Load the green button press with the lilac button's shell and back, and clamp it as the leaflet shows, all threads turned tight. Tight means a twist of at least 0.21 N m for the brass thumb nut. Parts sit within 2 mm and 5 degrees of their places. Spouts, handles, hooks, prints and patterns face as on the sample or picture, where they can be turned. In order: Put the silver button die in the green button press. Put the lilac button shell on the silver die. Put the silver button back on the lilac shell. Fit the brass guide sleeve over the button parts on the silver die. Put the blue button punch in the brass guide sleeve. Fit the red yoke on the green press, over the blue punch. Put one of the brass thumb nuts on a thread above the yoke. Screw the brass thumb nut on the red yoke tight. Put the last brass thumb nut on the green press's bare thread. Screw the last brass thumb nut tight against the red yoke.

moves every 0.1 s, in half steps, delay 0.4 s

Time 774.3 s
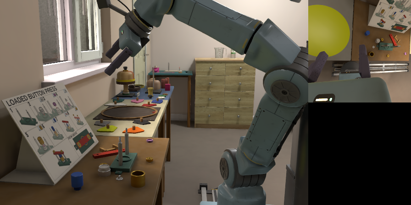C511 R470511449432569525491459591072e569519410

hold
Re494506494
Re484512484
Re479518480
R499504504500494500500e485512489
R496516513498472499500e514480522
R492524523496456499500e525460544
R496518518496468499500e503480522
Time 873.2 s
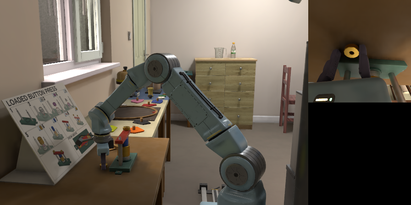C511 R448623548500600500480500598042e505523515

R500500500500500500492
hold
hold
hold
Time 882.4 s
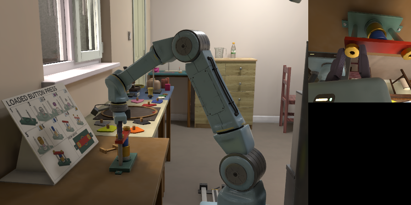C511 R466592543499600500500500600029e527505502

R503498497497526501500
hold
hold
R500500500500498500510
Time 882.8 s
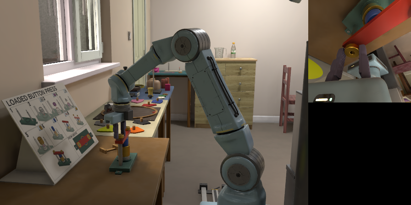C511 R468592543500600500564500577029e527504498

R500500500500498500508
hold
hold
R498500499499496502500
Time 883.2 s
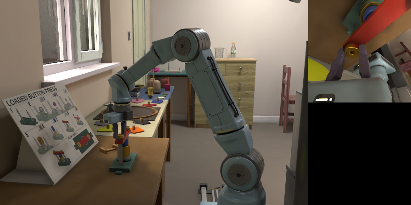C511 R468592543500600500566500575030e527504498

R495500503500462500500
R492500510500420500500
R488502511500400500500e503506528
R485500508502394501500
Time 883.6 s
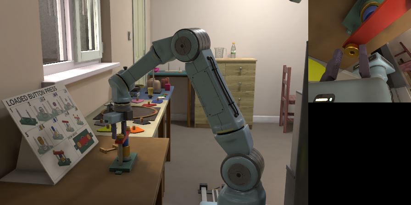C511 R468592543499600500565500576037e527504498

R483500501502390501500
R482500496500388500500
R484500492501386498500
R487500489503386499500
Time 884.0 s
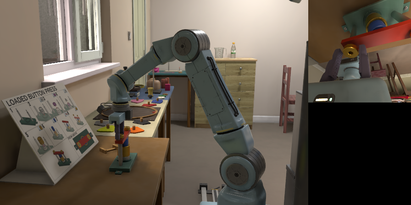C511 R466592544499600500502500600037e527505502

R489500488502386501500e508504520
R492500487500386500500e512502521
R494500485500388500500e509502516
R498500480502388501500e511500512
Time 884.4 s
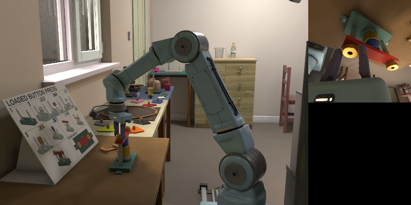C511 R462592543500600500427500568037e527506506

R502500482503388499500
R505500485501390498500
R507500485500390500500
R513500487500392500500
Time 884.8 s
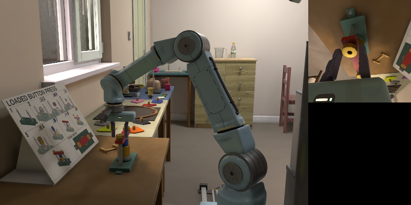C511 R461592539499600500401499488037e530506509

R515500488502392501500
R515500492502392501500e522498516
R516500497500392500500e523500520
R516500501501392498500e521502520
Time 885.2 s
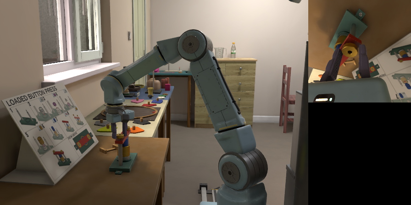C511 R463592536500600500441499419037e533506511

R516500503500394500500e521502518
R515500505500396500500e521502520
R514500509502398501500e520504523
R511500510502398501500
